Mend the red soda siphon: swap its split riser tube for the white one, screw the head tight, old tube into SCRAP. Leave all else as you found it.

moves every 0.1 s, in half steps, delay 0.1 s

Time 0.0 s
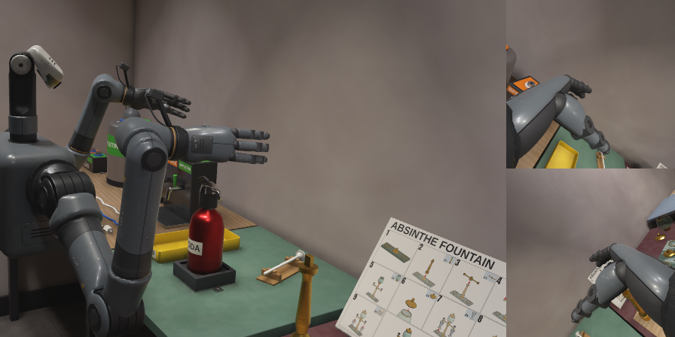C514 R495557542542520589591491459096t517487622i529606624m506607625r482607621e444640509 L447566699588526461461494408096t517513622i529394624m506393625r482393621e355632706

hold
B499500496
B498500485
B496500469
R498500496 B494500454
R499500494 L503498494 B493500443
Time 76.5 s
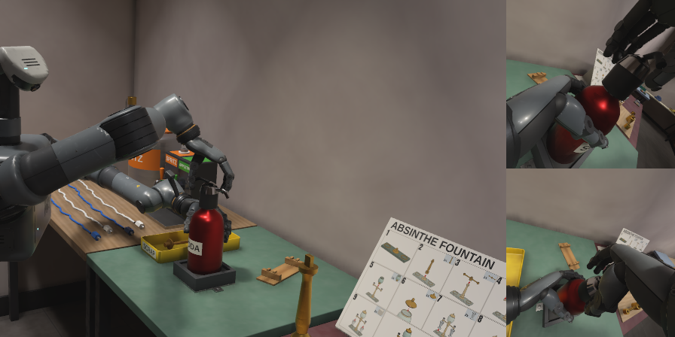C514 R480605625499600503600501497063t500503621i527583625m506583625r483593621e444556533 L480634619514530406401503486087t517506624i528403624m506403625r483403622e373619710

R501498486498500502500t511497503i501511500m500511500r500504500 Li501522501m499516499r498507501
R499500488498486502500t510493502i501513500m500514500r500505500 Li501522501m499516499r498507501
R497500490498474500500t509493502i501510500r499506500 Lt501478503i501515502m499511500r498504501
R497496494498468500500t511494501r499507499e499502472 Lt500495501i500503501m500503500r500501500
R494484499498468500500t508497500 L500500502t500501500i500499500m500499500r500499500
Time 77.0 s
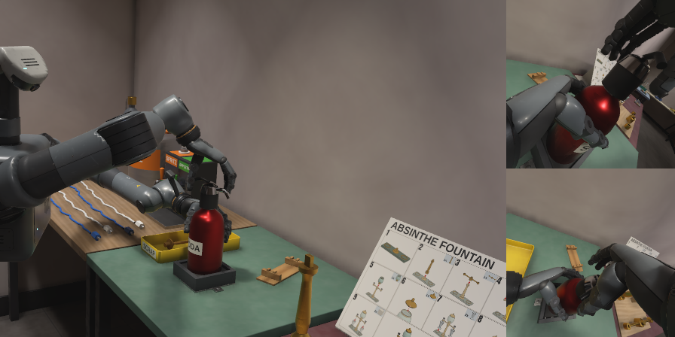C514 R479605623499600502599500517084t511497624i528596625m506597625r483596622e444558527 L480634619514531406401502486087t517507623i528403624m506403625r483402622e373619710

R494458499498478500500t504500500r500501499 L500500502i500499500m500498500r500498500
R499438492500492496500r500499500 L500498504t501500500i500498500m500498500r500498500
R500430474501504490500 L499492510t501499500i500498500m500497500r500497500
R502432454502516482500t500496500i500505500m500505500r500504500 L496484524500498500500t501503499i501494499m500493500r500495500
R503442430501526472500t500491498i501508499m500510500r499506500e468468453 L490472543i501494499r499494499
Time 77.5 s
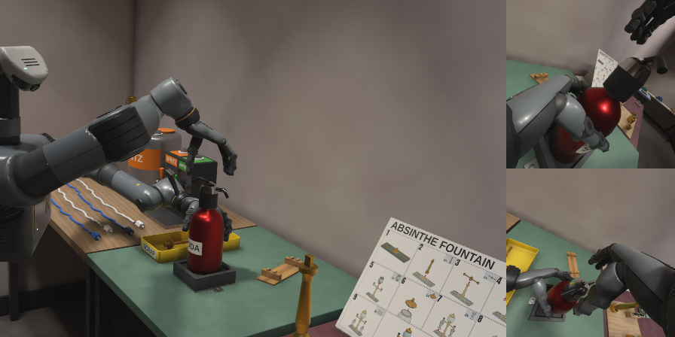C514 R479591619505600502596495527085t517496624i528597625m506598625r483598621e442555522 L479634622515530406401502485094t517510623i529399624m506399625r483399622e372617711

R502452410501534464500t500492498i501508498m500509500r499506500e463472442 L486464561
R503456402502536460500r500505500e465482441 L485456573t500501500m500498499r500497499
R506460398502536460500e469488445 L486450581498498500500
R508462398502538460500r500502500e471492449 L486450583
R505464406500536462500e474496457 L485458571
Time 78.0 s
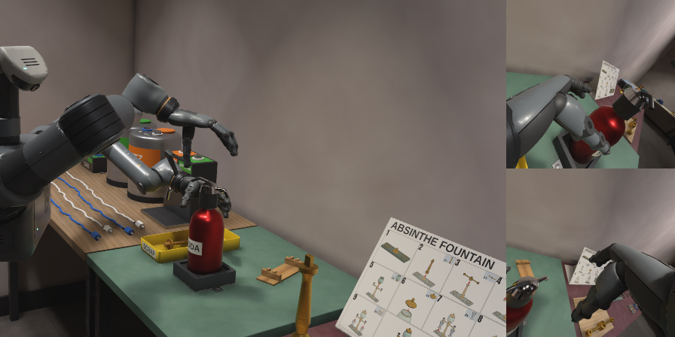C514 R481578594539592496592461496096t517487622i529603624m506607625r482606621e433549507 L476622640516530406401502484096t517513622i529394623m506393625r482394621e365587714

R503472428499528470500e481500470 L489472551498500502500
R502482452500518480500e488500483 L495484532
R504492476499510492500 L499492514
hold
R500502502500500500500
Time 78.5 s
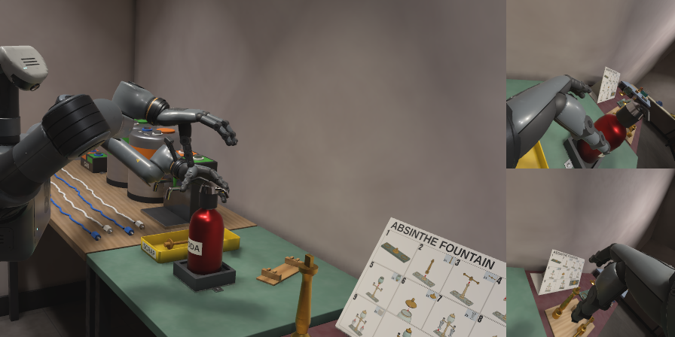C514 R482572579555583487580444479096t517487622i529603624m506607625r482607621e428548499 L474617650515530406401501485096t517513622i529394623m506393624r482393621e359578712

hold
R500500500
hold
hold
hold
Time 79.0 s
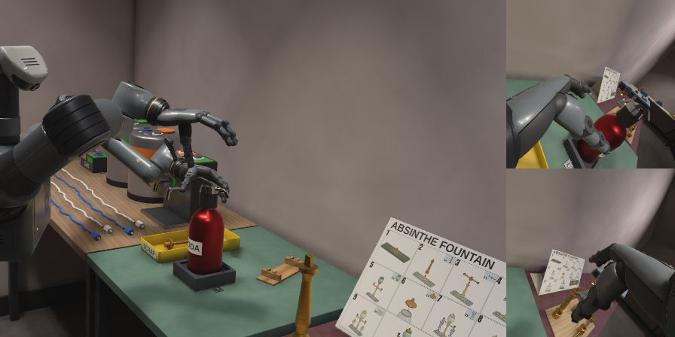C514 R482572579555583488580444479096t517487622i529603624m506607625r482607621e428548500 L474617650515530406401501485096t517513622i529394623m506393624r482393621e359578712

hold
hold
hold
hold
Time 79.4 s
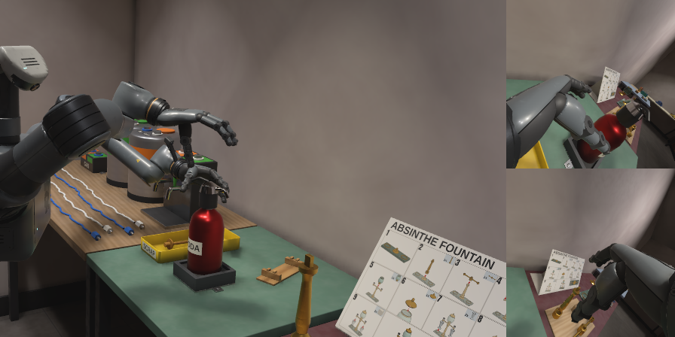C514 R482572579555583488580444479096t517487622i529603624m506607625r482607621e428548500 L474617650515530406401501485096t517513622i529394623m506393624r482393621e359578712

hold
hold
hold
hold
hold
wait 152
done
